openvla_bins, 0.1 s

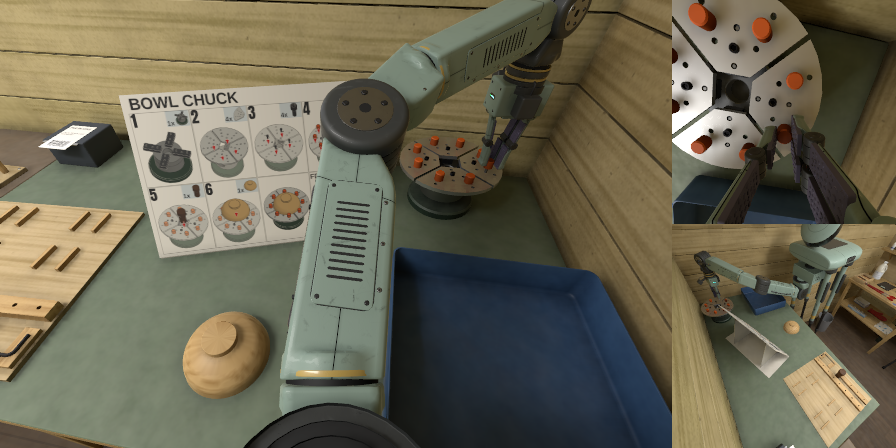R 313 -136 613, 0 71 70, 100 -2 2, 15. Base. Head -2 45. Camera 1330, 0 -71 -71

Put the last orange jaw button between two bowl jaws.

128 129 129 128 128 128 16 128 128 128 128 128
